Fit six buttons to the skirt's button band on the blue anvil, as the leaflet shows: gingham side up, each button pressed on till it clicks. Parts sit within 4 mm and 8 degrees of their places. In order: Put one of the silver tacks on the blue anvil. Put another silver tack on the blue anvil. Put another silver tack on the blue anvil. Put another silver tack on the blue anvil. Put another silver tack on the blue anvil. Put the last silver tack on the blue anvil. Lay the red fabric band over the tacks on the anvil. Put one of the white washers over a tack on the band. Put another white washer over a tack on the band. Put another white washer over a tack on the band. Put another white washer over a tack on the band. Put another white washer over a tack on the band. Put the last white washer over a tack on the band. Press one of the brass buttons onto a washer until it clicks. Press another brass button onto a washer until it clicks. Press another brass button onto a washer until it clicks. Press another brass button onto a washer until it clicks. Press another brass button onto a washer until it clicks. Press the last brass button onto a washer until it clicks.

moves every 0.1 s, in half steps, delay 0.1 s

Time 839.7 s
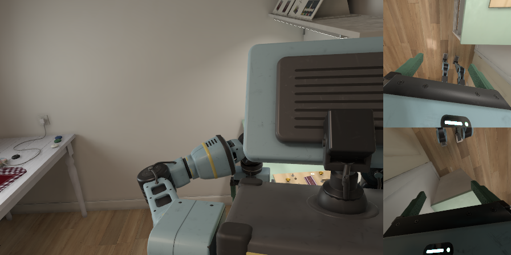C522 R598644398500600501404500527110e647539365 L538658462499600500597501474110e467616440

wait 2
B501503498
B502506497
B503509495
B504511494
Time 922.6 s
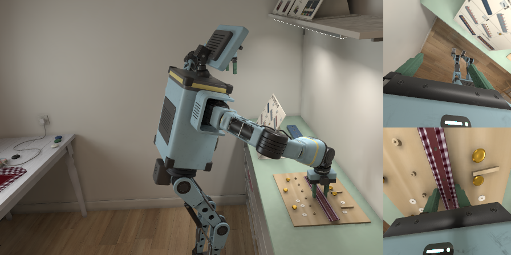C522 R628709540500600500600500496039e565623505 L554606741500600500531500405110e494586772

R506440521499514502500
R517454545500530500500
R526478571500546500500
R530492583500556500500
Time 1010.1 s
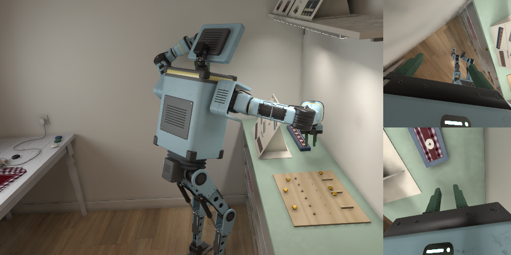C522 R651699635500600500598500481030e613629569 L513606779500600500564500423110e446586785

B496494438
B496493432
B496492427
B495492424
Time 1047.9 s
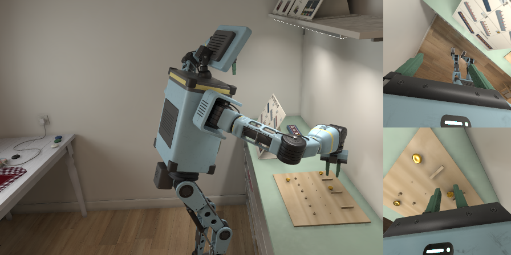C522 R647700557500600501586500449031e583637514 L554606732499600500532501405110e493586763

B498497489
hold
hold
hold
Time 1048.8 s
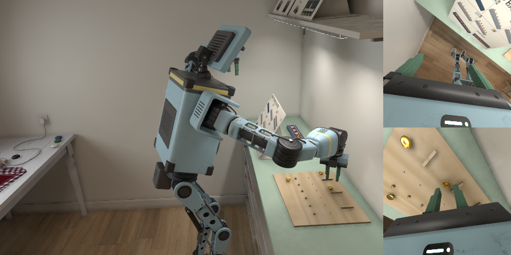C522 R646700554500600500585500448031e581637512 L556606731500600500530500405110e495586762

R494534498
R494542498
R496540499
R498534499
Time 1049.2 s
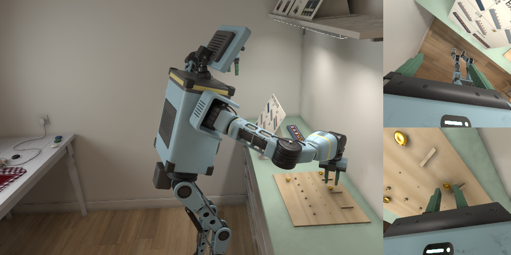C522 R645708553500600500585500448031e580640512 L556606731500600500530500405110e495586762

R500524500
R500512500
hold
hold
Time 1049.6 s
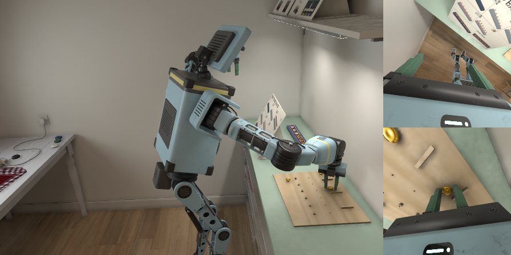C522 R645711553500600500585500448031e580641513 L556606731500600500530500405110e495586762

R500500500500500500469
hold
hold
hold
hold
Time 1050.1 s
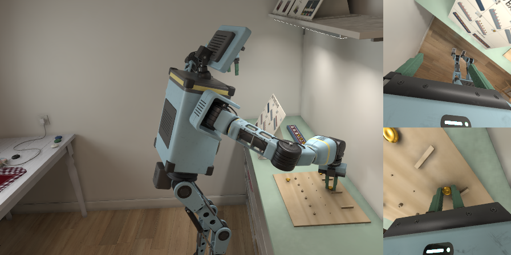C522 R645711553500600500585500448021e580641513 L556606731500600500530500405110e495586762

hold
R500482500
R499464497
R493444487500506500500
R489438476500514500500
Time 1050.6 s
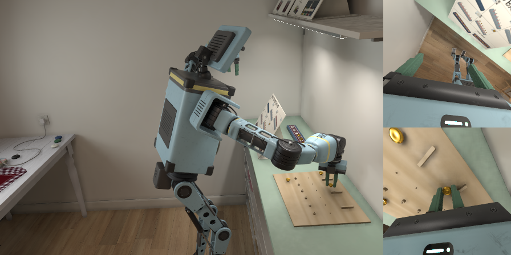C522 R644704552501600500584500446021e579638510 L556606731500600500530500405110e495586762

R482458459499522502500
R476486450499528502500
R480500456500524500500
R487500469500516500500
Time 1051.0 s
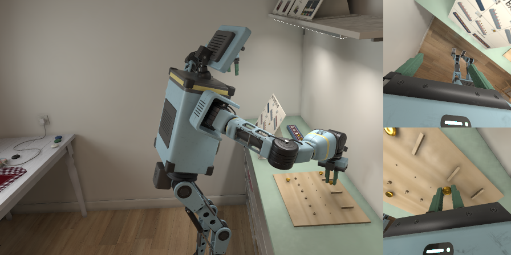C522 R640698542500600500573500431021e574634503 L556606731500600500530500405110e495586762

R492500485499508502500
hold
R500500500500500500500
hold
B500500501
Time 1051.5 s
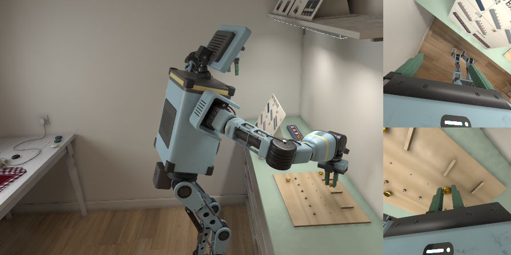C522 R639698541500600500571500430021e573633502 L556606731500600500530500405110e495586762

B501502509
B503505523
B505509538
B507512551
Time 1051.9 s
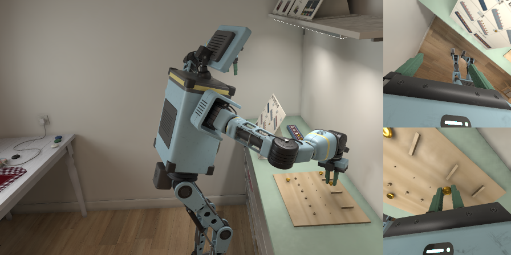C522 R644699553500600500575500434021e581633510 L549606737500600501536501407110e487586764

B508514561
B509516567
B508516568
B508515566
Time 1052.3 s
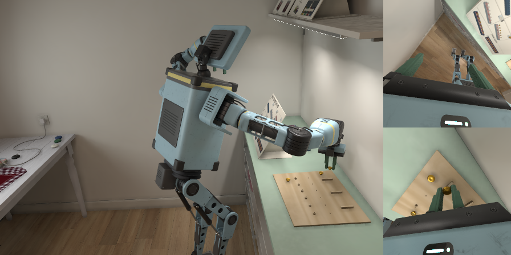C522 R656698592500600500587500451021e602633537 L526606754500600500554500416110e460586768

B507513559
B506511549
B505508535
B503505519
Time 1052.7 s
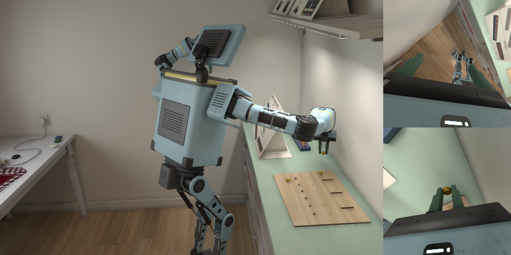C522 R659698621500600500593500464021e615633561 L508606763500600500566500424110e439586767

B501502509
B502502513
B506504528
B510506544
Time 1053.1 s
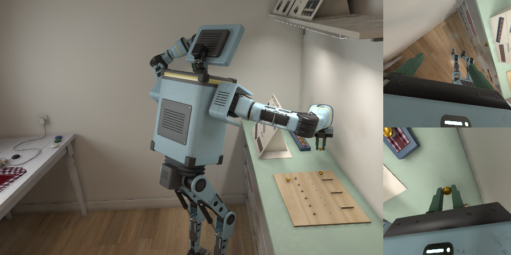C522 R660698633500600501595500469021e618633569 L500606765500600500570501429110e432586766

B512508556
B513510564
B514511569
B514511569
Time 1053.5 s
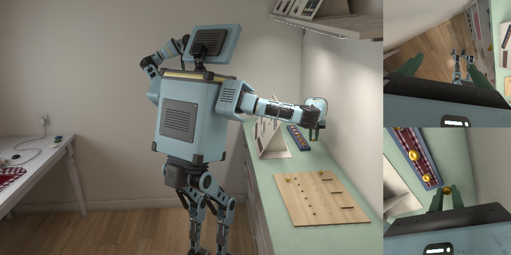C522 R660698667500600500599500485021e630633601 L481606771499600500581500441110e410586760

B513510565
B512509556
B510507545
B506504531
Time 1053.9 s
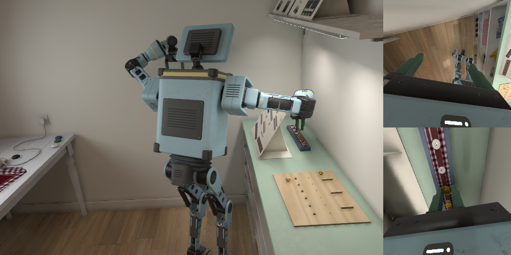C522 R652698705500600500600500504021e635633633 L456606774500600500590500457110e391586750

B503502515
hold
hold
hold
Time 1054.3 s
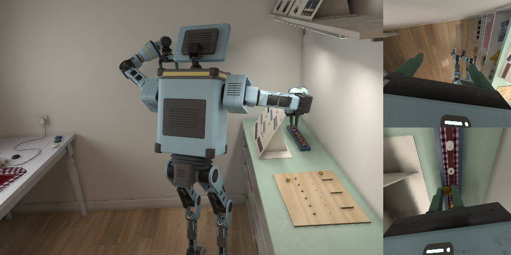C522 R649698713500600500600500508021e636633637 L451606774500600500592500461110e388586748

hold
R502500495500504500500
R507500486500510500500
R509500481500514500500
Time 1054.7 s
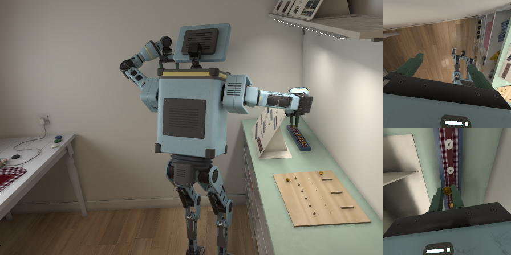C522 R650698711500600500600500504021e636633636 L451606774500600500592500461110e388586749

R510500478500514500500
R507500482500512500500
R505500487500510500500
R504500494500506500500
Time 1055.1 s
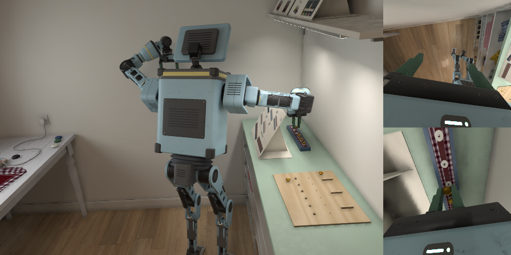C522 R652698708500600500600500496021e636631633 L451606774500600500592500461110e388586748

hold
R500500500
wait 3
R499500498
hold
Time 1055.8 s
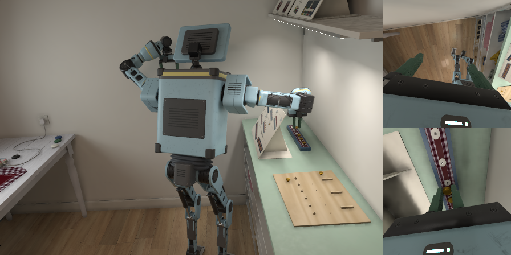C522 R652698707500600500600500494021e636631632 L451606774500600500592500461110e388586749

hold
hold
R503518501
R503534503
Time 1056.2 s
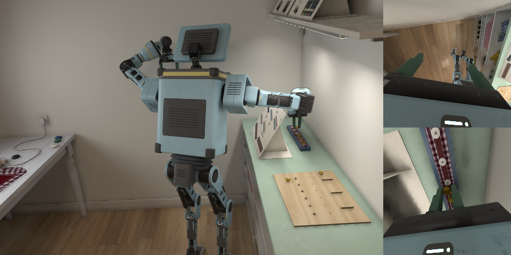C522 R652700707500600500600500494021e636632633 L451606774500600500592500461110e388586748

R501534502
R500524500
R502518499
R500514500
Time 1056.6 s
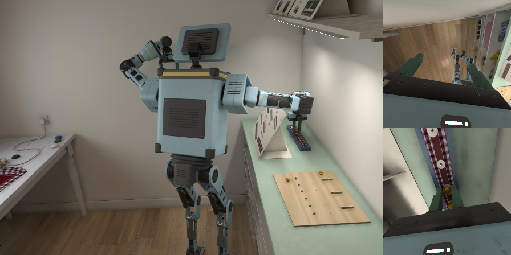C522 R652706707500600500600500494021e635634634 L451606774500600500592500461110e388586749

R500514500
R500514500
R500516500
hold
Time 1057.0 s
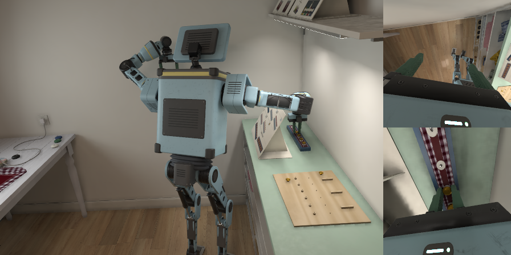C522 R652707708500600500600500494021e635634634 L451606774500600500592500461110e388586748

hold
R500506500
R499500498500500500510
R499498498
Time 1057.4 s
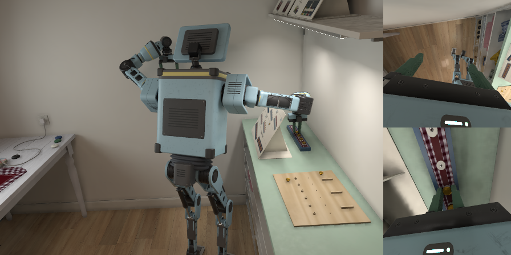C522 R652707707500600500600500494031e635634634 L451606774499600500592500461110e388586749

R500498500
hold
hold
hold
R500484500
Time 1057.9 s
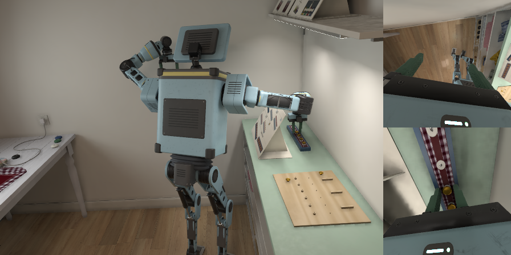C522 R652706708500600500600500494031e635634634 L451606774500600500592500461110e388586748

R497466499
R487460495
R473468492500498500500
R460482489
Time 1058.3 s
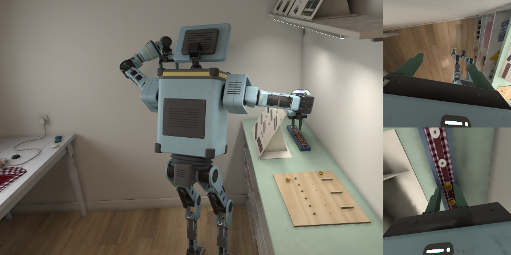C522 R650700707500600501600500494031e636631631 L451606774500600500592500461110e388586748

R457494486498498501500
R464502487
R474502491
R487500495
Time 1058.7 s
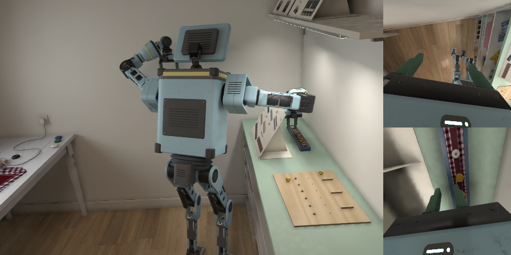C522 R642698704500600500600500496031e636630628 L451606774500600500592500461110e388586749

R495500498
hold
hold
B500500497
B499499490
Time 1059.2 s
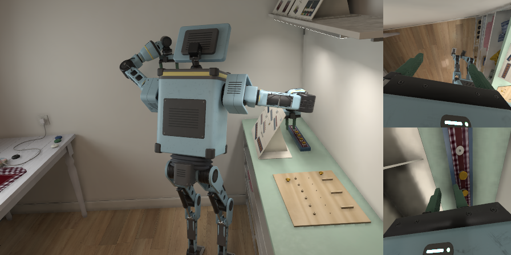C522 R641698703500600500600500495031e636630627 L452606774500600500592500461110e389586749

B498498479
B497498468
B497497458
B496496450
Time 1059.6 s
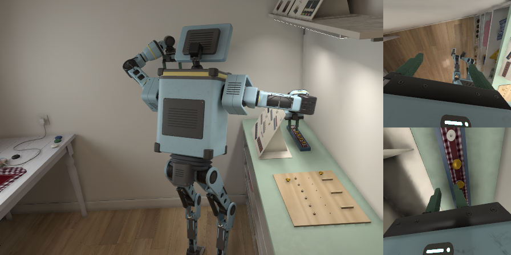C522 R645698691500600500599500488031e633630613 L461606775500600500589500454110e398586756

B495496442
B494495434
B494495429
R500500500 B494495425
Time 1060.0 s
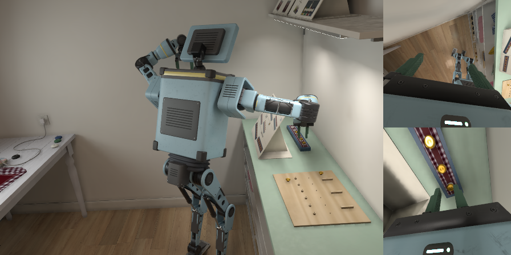C522 R650698659500600500595500470031e623630583 L485606776500600500579500438110e421586770

B494495423
B493494422
B493494423
B494495425
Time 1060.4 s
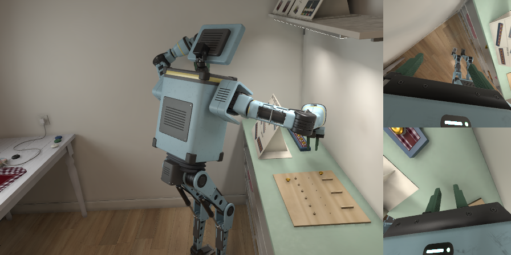C522 R648698619500600500586500448031e604630550 L515606771499600500562500422110e452586779

B494495428
R499500502500498500500 B494495434
B495496441
B496496449
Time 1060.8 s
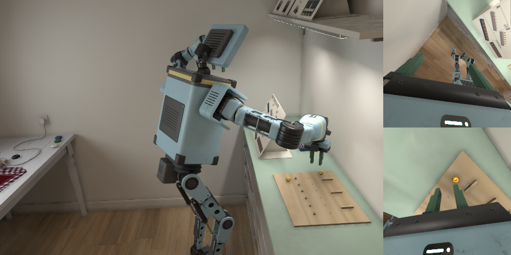C522 R638698583500600500573500432031e581630526 L540606760499600500544500410110e479586782

B497497456
B497498466
B498498477
B499499488
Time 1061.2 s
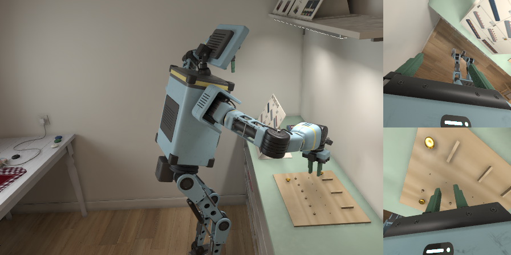C522 R629698564500600500564500424031e568630516 L554606751499600500532501405110e494586781

hold
hold
hold
hold
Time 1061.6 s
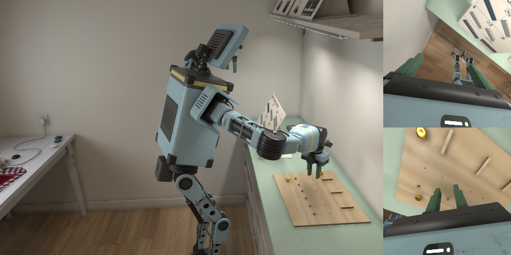C522 R628698562500600500563500423031e567630515 L555606750500600500531500405110e494586781

hold
R482500509
R460500521500498500500
R438504530500496500500
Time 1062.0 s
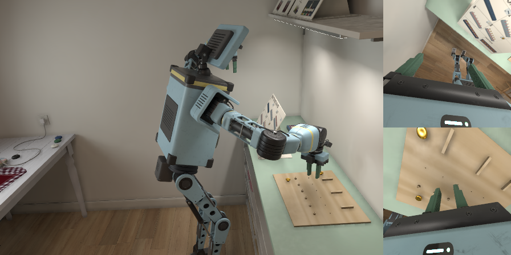C522 R625698563500600500564500423031e566629514 L555606750500600500531500405110e494586781

R425508537500496500500
R423514538
R428520535
R445522528
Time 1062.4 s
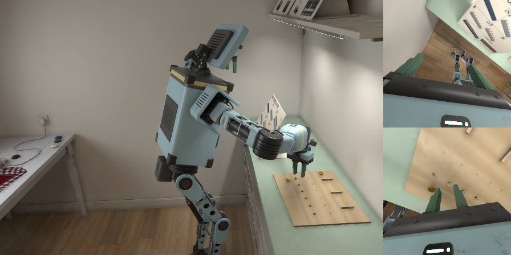C522 R609701571501600500565500424031e562627512 L555606750500600500531500405110e494586781

R463518517
R480510508
R495502503
hold
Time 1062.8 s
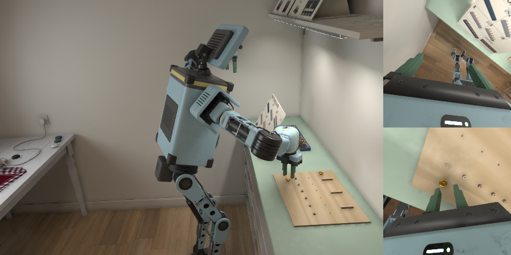C522 R602704574501600500565500424031e561628512 L555606750500600500531500405110e494586781

hold
R500500500500498500500
R499502502
R501510509
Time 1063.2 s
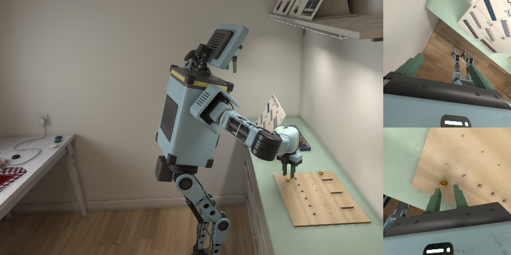C522 R602704574500600500566500425031e562628512 L555606750500600500531500405110e494586781

R503518516
R502524513
R502528507
R501524503
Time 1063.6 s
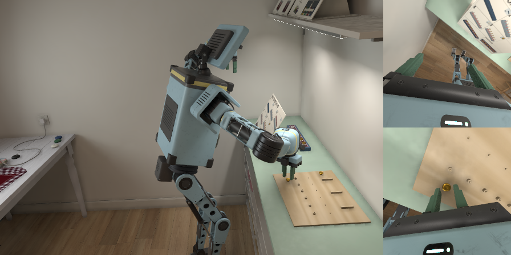C522 R603709577500600500566500425031e564632514 L555606750500600500531500405110e494586781

R499518502
hold
hold
hold
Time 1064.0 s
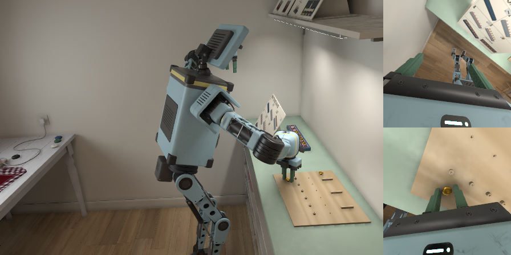C522 R603711577500600500566500425031e564633514 L555606750500600500531500405110e494586781

R500500500500500500469
hold
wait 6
R502500501
hold
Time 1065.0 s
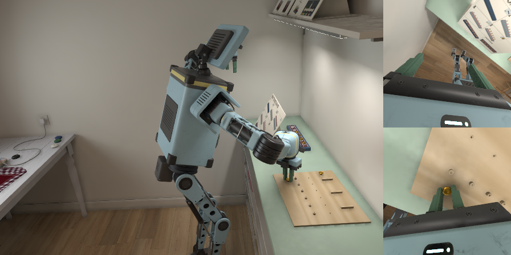C522 R603711577500600500566500425021e564633514 L555606750500600500531500405110e494586781

hold
hold
R500482500
R501464498
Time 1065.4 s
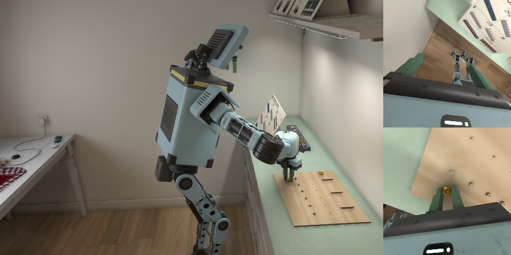C522 R603710577500600500566500425021e564633514 L555606750500600500531500405110e494586781

R508448490500504500500
R516442478501506503500
R531458451501512503500
R547482427500516500500
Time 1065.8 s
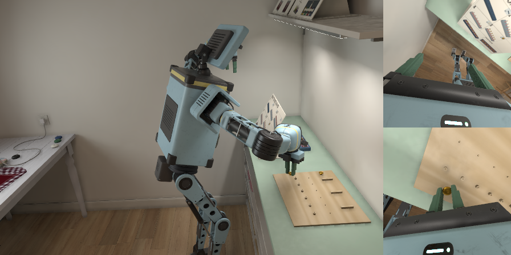C522 R607699572500600501562501422021e561627511 L555606750500600500531500405110e494586781

R557494415500518500500
R557498415500520500500
R550500424499518497500
R543500432499516497500
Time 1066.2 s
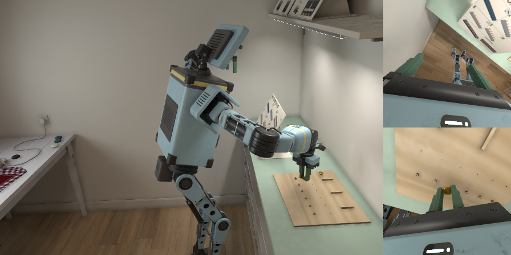C522 R618698554500600501550501414021e558623509 L555606750500600500531500405110e494586781

R533500450498512499500
R524500466500508500500
R512500483
hold
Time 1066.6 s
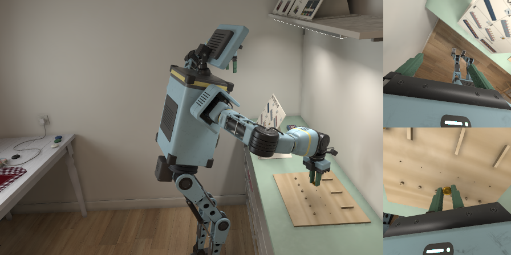C522 R624698545500600501544501410021e558623509 L555606750500600500531500405110e494586781

R500500500498500499500
hold
hold
B500500501
B500500505
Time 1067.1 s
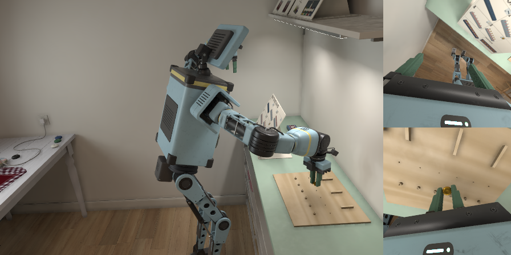C522 R624699545500600500545500410021e558623509 L555606750500600500531500405110e494586781

B500500513
B501500523
B501501532
B501501541
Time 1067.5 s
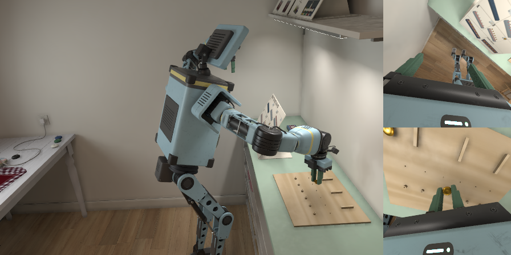C522 R629698552500600500549500413021e567623514 L549606753500600500536500407110e485586781

B501501549
B501501556
B501501562
B501501568
